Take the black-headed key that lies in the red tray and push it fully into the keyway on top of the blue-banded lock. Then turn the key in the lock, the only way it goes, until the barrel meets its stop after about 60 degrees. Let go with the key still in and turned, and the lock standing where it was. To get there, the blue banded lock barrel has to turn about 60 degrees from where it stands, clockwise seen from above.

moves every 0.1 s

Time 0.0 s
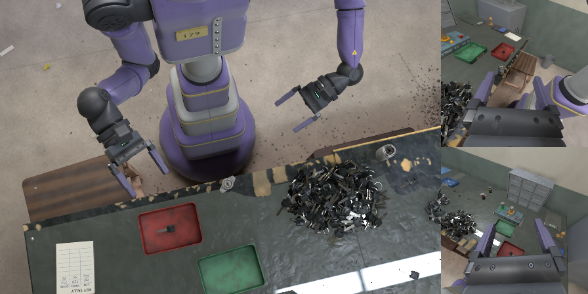C578 R468730278555526421426472439068e456757353 L542781327419524447443492582068e571737396

R498500501 L499499501
R499501501 L499501501
R499506501e500507499 L498506501e498508500
R498513501e499514498 L498513501e498516501
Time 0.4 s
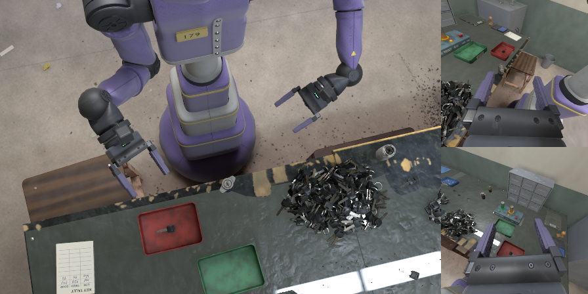C578 R468732278555527421426472439068e456758353 L542784327419524447443492582068e570738396

R498519501e498519499 L499518501e498521500
R499523500e498521502 L499522500e497523499
R499526500e499521504 L499526501e496525497
R498524500e499520502 L499523501e497523498
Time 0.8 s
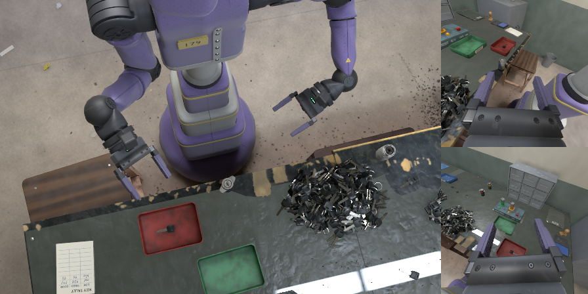C578 R468743278556527421426472439068e455767354 L542794327419524447444492582068e569749396

R498521501e499520499 L499519501e499521500
R498521501501500500500e500521498 L499519501e500521500
R499521500e500521498 L499519501e500521500
R499521500e500520498 L499519500e499521500
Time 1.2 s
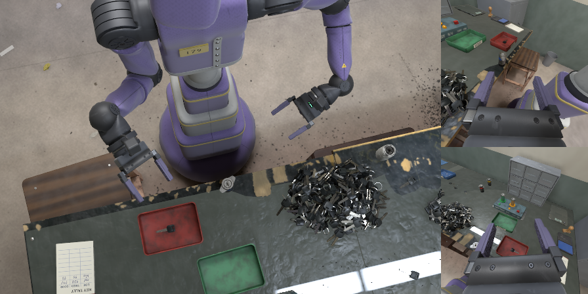C578 R468753278555527421426472438068e455776354 L542803327419524447443492582068e568758396

R499521500e500520499 L499519501e499521500
R499522500501500500500e500520499 L498520501e499521499
R499521501e500520498 L498519501e500520499
R498521501e500520499 L499519501e500520500
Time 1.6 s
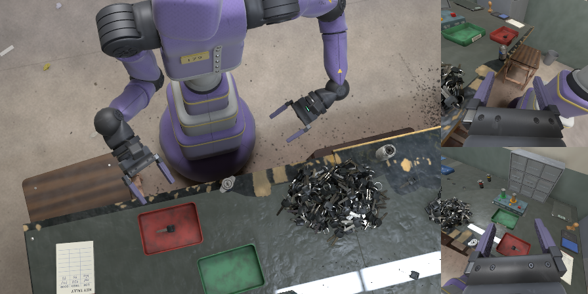C578 R468763278555528422426473438068e455785354 L542812327419524447443492582068e568767396

R498522500e500520499 L499519501e499521500
R499521500501500500500e499520498 L499518500e499521500
R499516500e499520494 L499514500e501518501
R499509501e499514494 L499508501e501512502
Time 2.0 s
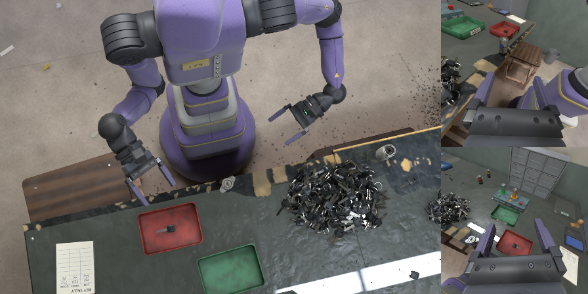C578 R468771277555529422426474438068e455794353 L542819327419524447443492582068e568776397

R499503501 L499502501e500505501
hold
hold
hold
hold
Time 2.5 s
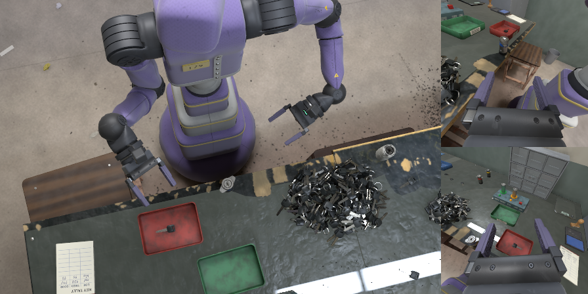C578 R468771277555529422426473438068e455796353 L542820327419524447443492582068e568777397

R499502501 L499499501
R498505501e499505499 Le502503502
R498509500e498510497 L499499501e504505503
R499512500e497514497 Le505506504
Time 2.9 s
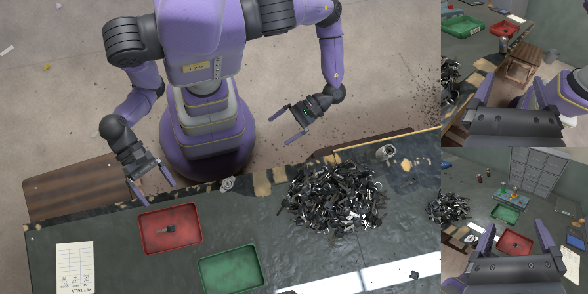C578 R468774277555529422426473438068e454798353 L542820327419524447443492582068e569778398

R499515500e497516499 L499498500e506507504
R499519500e498518499 Le506507505
R499521500501500500500e499519499 Le506508504
R499521500e499519498 Le506508504
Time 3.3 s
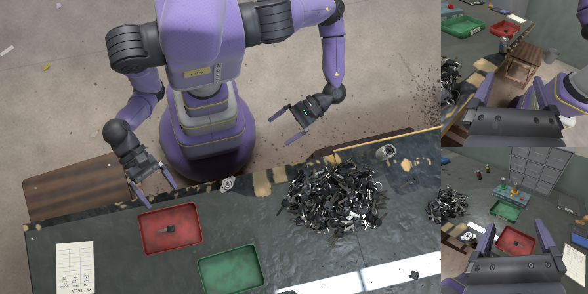C578 R468782277555530422426474438068e454806353 L542819327419525447443492582068e571781400

R498520500501500500500e500518498 L499500501e505508503
R498519500e500517498 Le504508503
R499517501501500500500e500515499 Le504507502
R499513501e500512499 Le503505501
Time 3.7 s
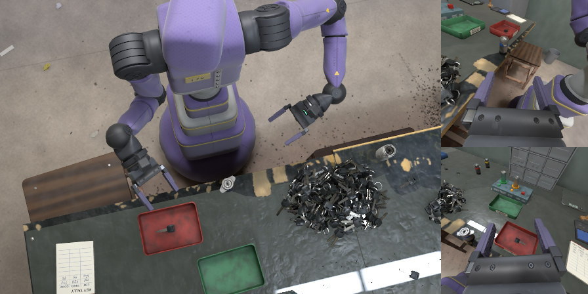C578 R468791277555531423426475437068e454813353 L542819327419525447443492582068e574784402

R499509500e500507499 L499500501
Re500503499
R499501501
hold
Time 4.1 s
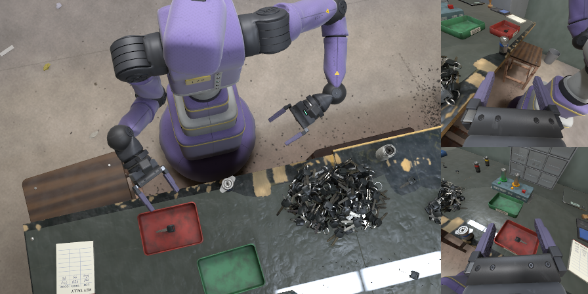C578 R468793276555531423426475437068e453815353 L542819327419524447443492582068e574785403

hold
R500501500499497502500
R500503499498494504500
R501504499497490506500
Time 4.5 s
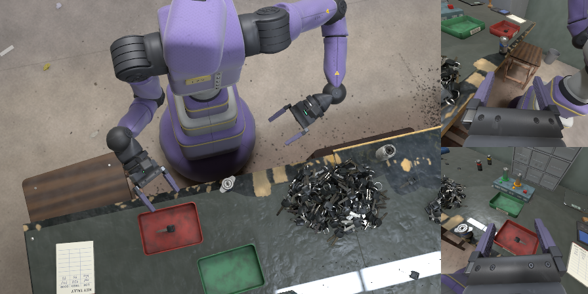C578 R469794276558532425430472434068e452815352 L542820327419524447443492582068e574785403

R502505499496488507500
R503506499495486508500
R504506499495485508500
R504507499495484508500
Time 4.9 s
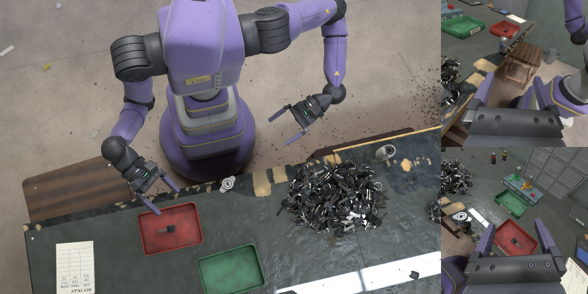C578 R470796275569534436449459424068e445815349 L542820327419524447443492582068e574785403

R503507499495484508500
R503506500495484508500
R503506500495484509500
R502507500495485509500
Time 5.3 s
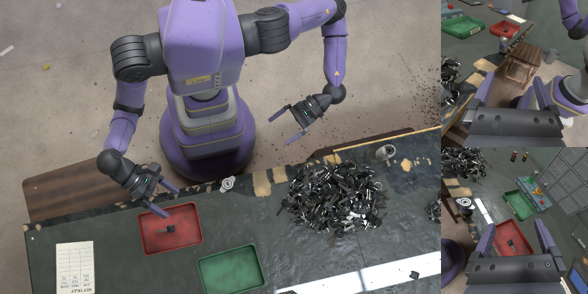C578 R472799274578540451475448418068e438813343 L542820327419524447443492582068e574785403

R502507500495485508500
R502506500495484508500
R502506500495484508500
R501507500495484508500
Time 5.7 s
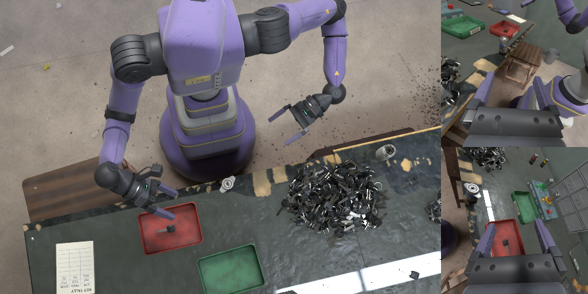C578 R474803274582547468502440420068e433810337 L542820327419524447443492582068e574785403

R501507500495484508500
R501506500494485508500
R500506500494485508500
R500507500495484508500
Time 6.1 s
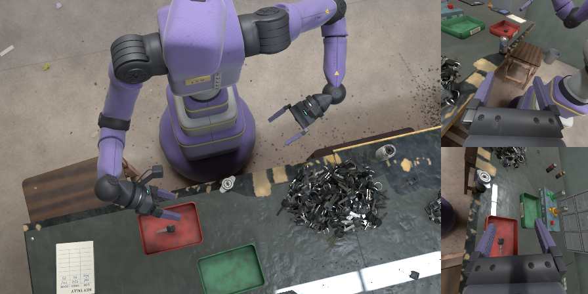C578 R474806274582555483529436429068e430806331 L542820327419524447443492582068e574785403

R500507500494484508500
R500507500494484508500
R500507500494485508500
R499507500494485508500e494488486
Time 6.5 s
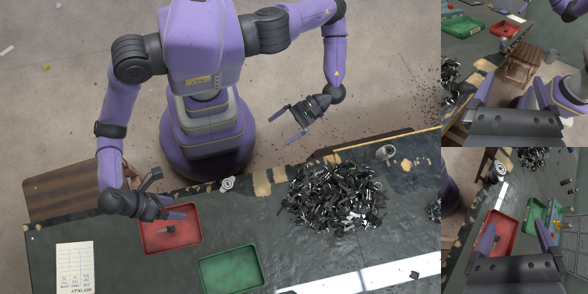C578 R475809273577564498552435445068e429802324 L542820327419524447443492582068e574785403

R499507500495484508500
R499507499495484507500
R499507499494484507500e497486486
R498508499494485508500e497486487
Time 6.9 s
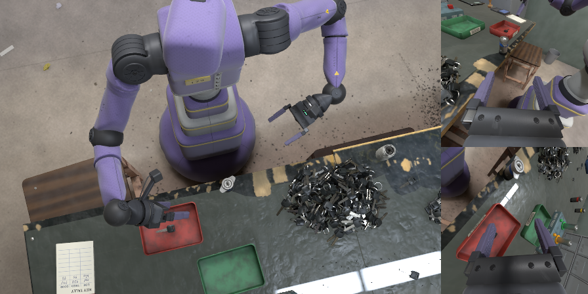C578 R475813272568573510571438466068e427797318 L542820327419524447443492582068e574785403

R498508499494485508500e502489487
R499507499495484507500e502488486
R498507499495484507500e503487486
R498506499495484508500
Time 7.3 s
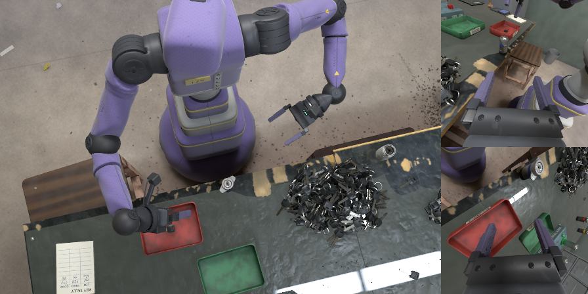C578 R474817271555581519583445490068e428792313 L542820327419524447443492582068e574785403

R498506499495484508500e506489488
R498507499495484507500e505489488
R498506499495484507500e508490489
R498506499495484508500
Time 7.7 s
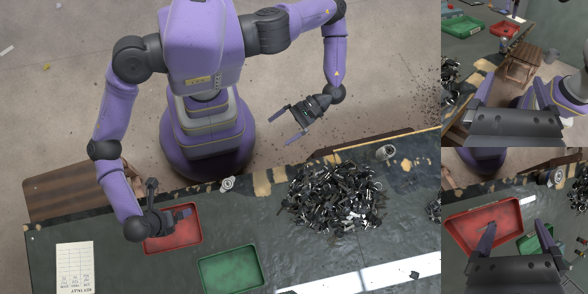C578 R474820270540588525588456516068e430787308 L542820327419524447443492582068e574785403

R498506499496484508500
R498505499496483507500e509490490
R498505498496483507500e508489490
R497505498496484508500
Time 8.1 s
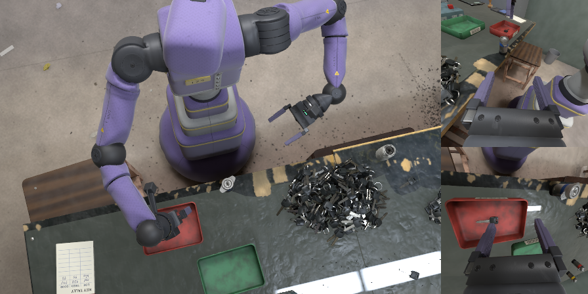C578 R473823269522594527585468541068e434784305 L542820327419524447443492582068e574785403

R497504498496484508500
R497504498497484508500
R497504498497483508500
R497504498497483508500
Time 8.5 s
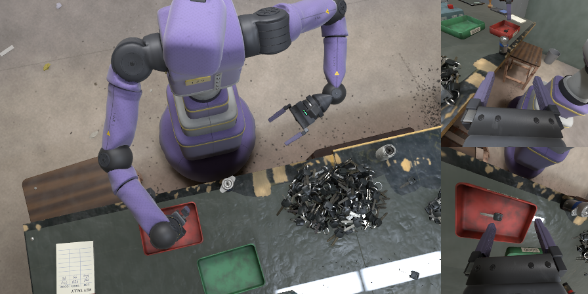C578 R472825268503596526575480563068e439781302 L542820327419524447443492582068e574785403

R496503498498484508500
R496503498498484508500
R497503498498484508500
R496502498498484508500
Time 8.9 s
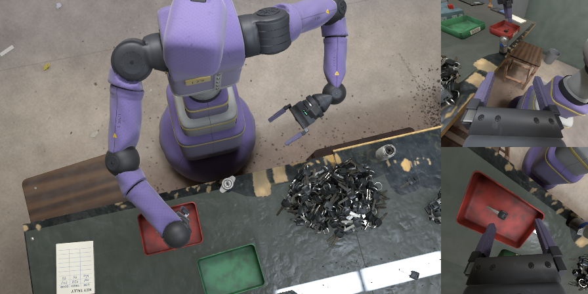C578 R471827266485596522559491580068e443780301 L542820327419524447443492582068e574785403

R496502497498483508500
R497502497499483508500
R497502498499484509500
R496501497499484509500
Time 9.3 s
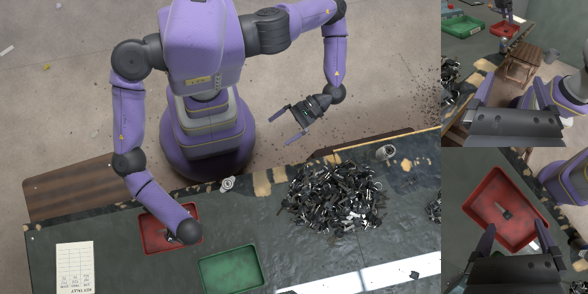C578 R470828264468594514537499593068e447779300 L542820327419524447443492582068e574785403

R497501497500484508500
R497501498500484508500
R497501497500484509500
R497500497500484509500
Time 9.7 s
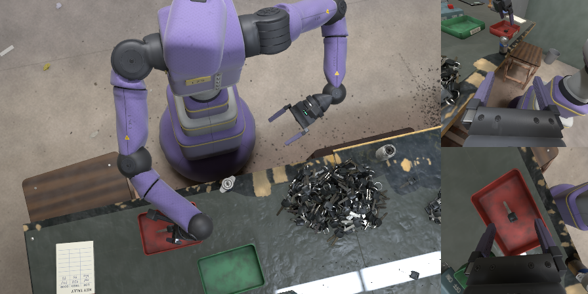C578 R469829263453588504512502599068e451779299 L542820327419524447443492582068e574785403

R497500497500484509500
R497500498500485508500
R498500498500487507500
R498500499500489507500
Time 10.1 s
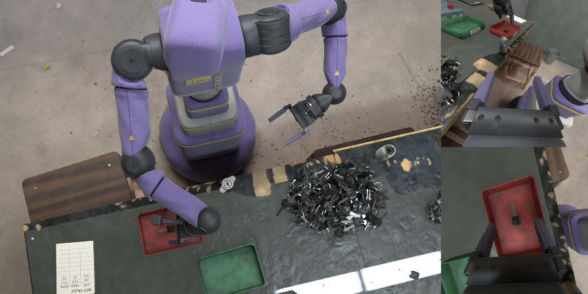C578 R468829261442581493489502599068e453779299 L542820327419524447443492582068e574785403

R498500499500492506500
R498499500500496503500
R499499501
hold
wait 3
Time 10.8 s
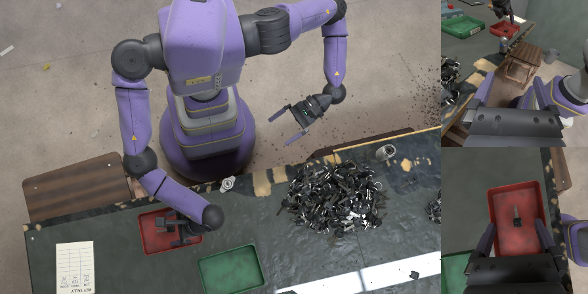C578 R468829260439578488482501598068e454779300 L542820327419524447443492582068e574785403

R498499503
R497499503
hold
hold
R499499501
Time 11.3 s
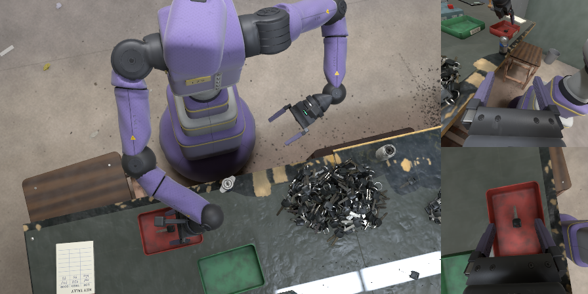C578 R468829261439578488482501598068e453779300 L542820327419524447443492582068e574785403

R499499501500499500500
R499499501500497501500
R498499500500496502500
hold
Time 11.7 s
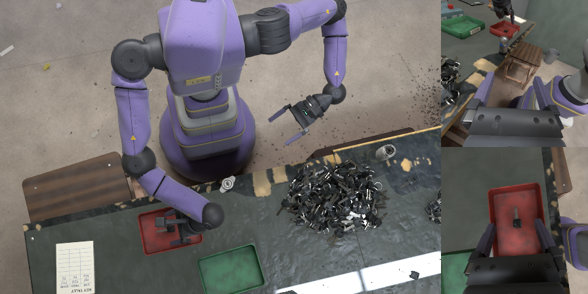C578 R468829260438577486478500598068e453779300 L542820327419524447443492582068e574785403

R499499501500499501500
hold
hold
R497508502500500499470
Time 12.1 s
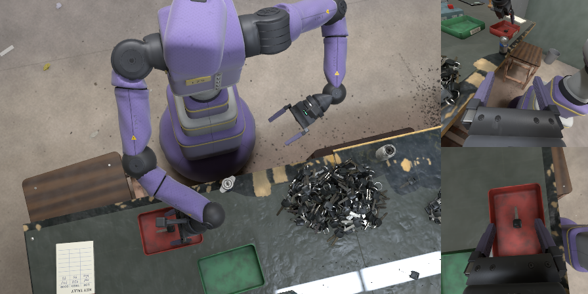C578 R468830260437577485477500597068e453779300 L542820327419524447443492582068e574785403

R496517502
R496519502
R497518502
R497514502
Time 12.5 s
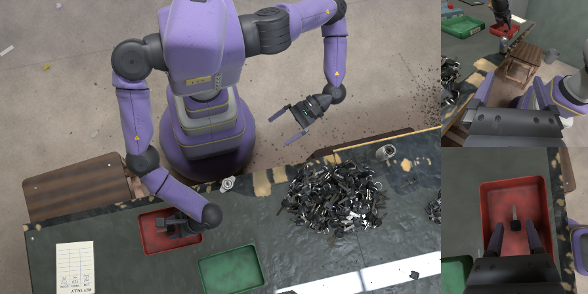C578 R466838261438577486477500597038e455783301 L542820327419524447443492582068e574785403

R498510502
R499507502
R499505501
R498503501
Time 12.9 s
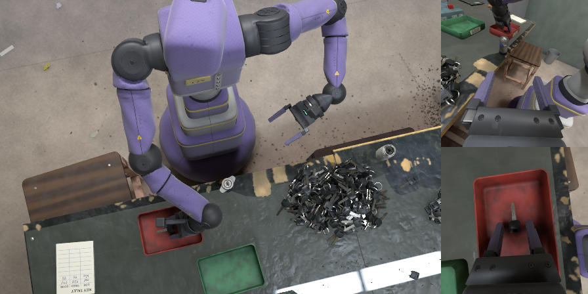C578 R466841261438577486477500597038e456784302 L542820327419524447443492582068e574785403

hold
hold
R499499501500500500462
hold
hold
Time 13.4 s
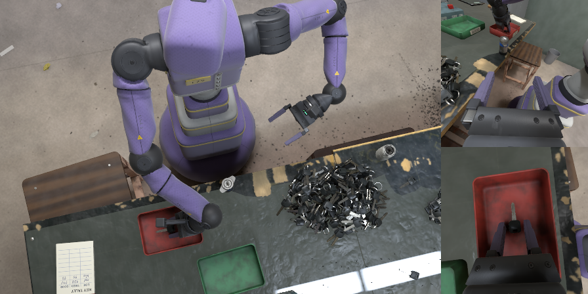C578 R466842261438577486477500597024e456784302 L542820327419524447443492582068e574785403

hold
hold
hold
R499493502
R500487502500499498500
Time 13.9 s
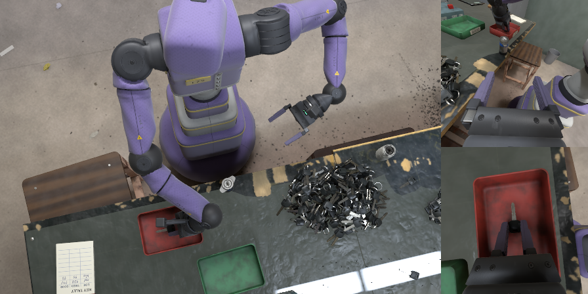C578 R466840261438577486477500597020e456784302 L542820327419524447443492582068e574785403

R501484503502499493500
R503484504504499489500
R505483506505499485500e481489495
R507482507506499483500
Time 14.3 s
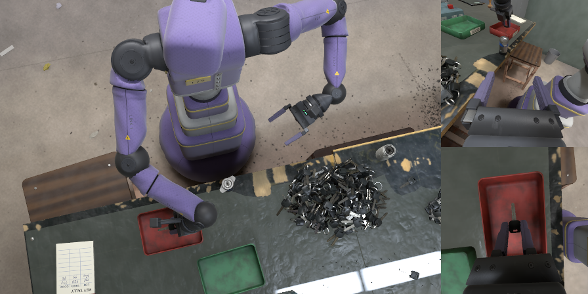C578 R468833262451586488475499597020e447780300 L542820327419524447443492582068e574785403

R509482508506499482500
R511484510506498482500
R512485511507498482500
R513486512507499482500
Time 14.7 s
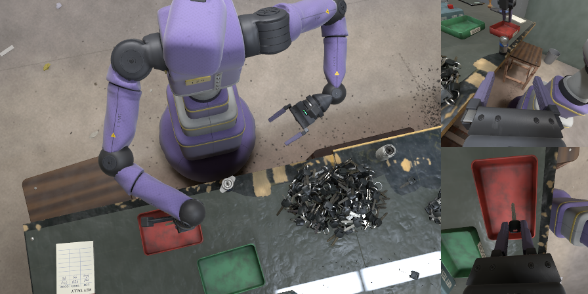C578 R473826266476597496472497596020e439778301 L542820327419524447443492582068e574785403

R514487513506499482500
R515488513506498482500
R516489514506498482500
R517490514506498482500
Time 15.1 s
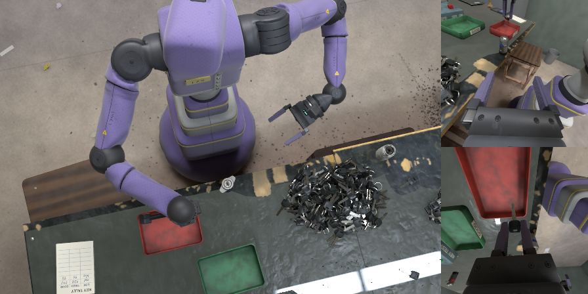C578 R480821272503600504469497595020e433778302 L542820327419524447443492582068e574785403

R517490515507498482500
R517491515507499482500
R517492515506499482500
R517493515506498482500
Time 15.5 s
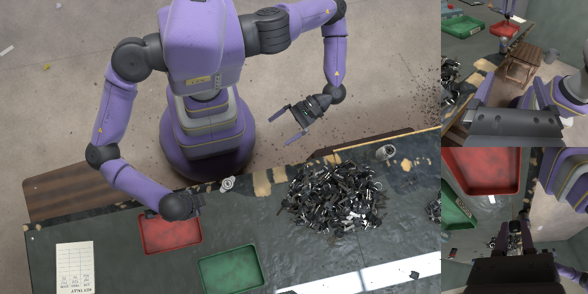C578 R488817278529595514466497594020e430781305 L542820327419524447443492582068e574785403

R517494515506498482500
R517495514506498482500
R516496513506499482500
R515496513506499483500
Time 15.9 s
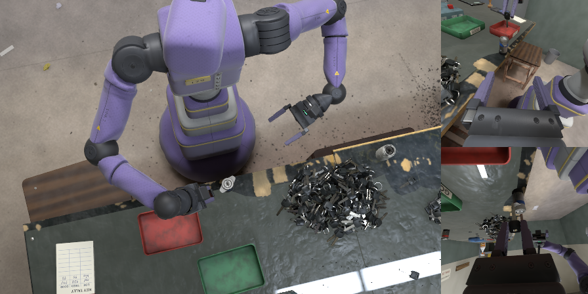C578 R496815284553582523462498593020e429786308 L542820327419524447443492582068e574785403

R513496511505498484500
R511497510504498486500
R509499509503499489500
R508500507503500492500
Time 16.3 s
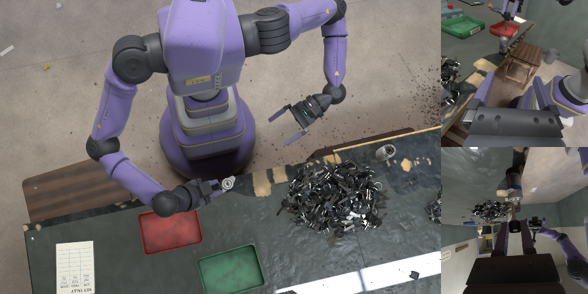C578 R502814288568567530460500592020e428790311 L542820327419524447443492582068e574785403

R508501507502500496500
R508502508
R505501506
hold
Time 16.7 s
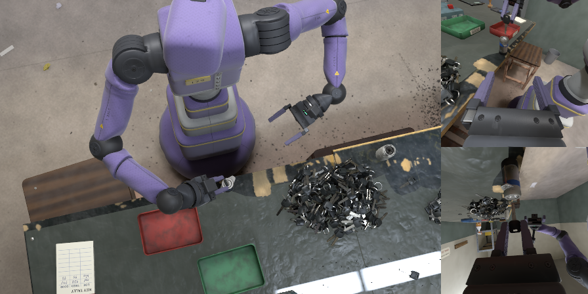C578 R505815290570564531460500592020e430792312 L542820327419524447443492582068e574785403

hold
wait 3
R499500500
hold
hold
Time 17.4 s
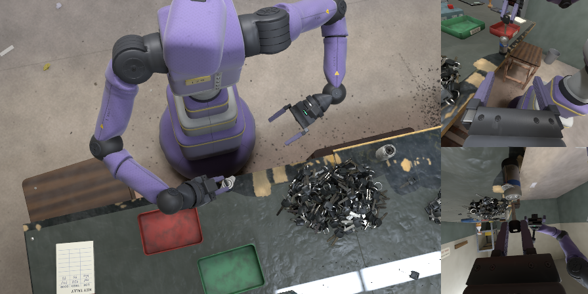C578 R505815290570564531460500592020e430792312 L542820327419524447443492582068e574785403

hold
R501500503
R504502504500500499500
R503504503
R500505502
